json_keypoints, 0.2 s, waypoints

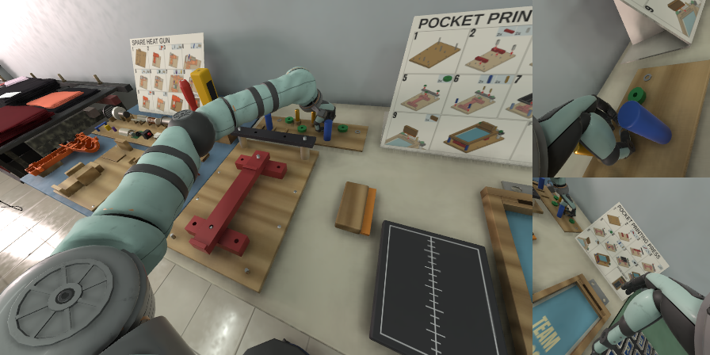R 540 -273 1084, 0 0 -100, 94 34 0, 81, tips 13 -10 103, 18 89 104, 3 90 105. L 734 270 856, 0 0 -100, -97 26 0, 4, tips 15 -27 90, 15 -50 91, 5 -36 59. Base. Head 36 35. Camera 201 51 1252, 49 49 -72, 57 -81 -16
{"right": {"points": [539.8, -272.7, 1204.2, 492.8, -289.9, 1084.1, 587.4, -255.6, 1084.4], "thumb": [12.7, -10.5, 103.3], "index": [17.8, 89.1, 104.2], "middle": [3.4, 89.7, 105.2]}, "left": {"points": [734.3, 269.8, 975.8, 722.7, 273.2, 855.8, 745.9, 267.0, 855.8], "thumb": [14.7, -26.6, 90.0], "index": [15.1, -50.1, 91.2], "middle": [5.3, -36.5, 58.8]}, "base": [0.0, 0.0, 0.000], "head": [0.632, 0.604]}

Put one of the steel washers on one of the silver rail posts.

{"right": {"points": [539.6, -272.3, 1204.5, 492.9, -289.6, 1084.3, 587.4, -255.3, 1084.7], "thumb": [12.6, -10.3, 103.3], "index": [17.8, 89.0, 104.3], "middle": [3.4, 89.6, 105.3]}, "left": {"points": [734.3, 269.7, 985.3, 724.3, 272.7, 865.3, 744.1, 267.4, 865.3], "thumb": [14.7, -29.3, 89.1], "index": [15.1, -47.8, 90.5], "middle": [5.3, -36.5, 57.1]}}
